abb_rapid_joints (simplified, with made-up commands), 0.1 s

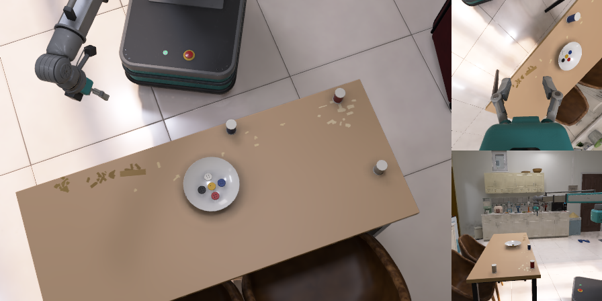R joints 12 119 110 19 -99 5, 725 -83 1041, -9 35 -93, 28 91 32, 52. Torso joints 722. Camera 1360 360 2656, -31 -4 -95, -13 99 -1
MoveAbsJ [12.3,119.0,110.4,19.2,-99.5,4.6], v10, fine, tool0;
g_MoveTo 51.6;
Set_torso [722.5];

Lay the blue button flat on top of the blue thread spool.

MoveAbsJ [11.2,126.4,117.9,26.2,-101.6,12.9], v300, fine, tool0;
g_MoveTo 39.7;
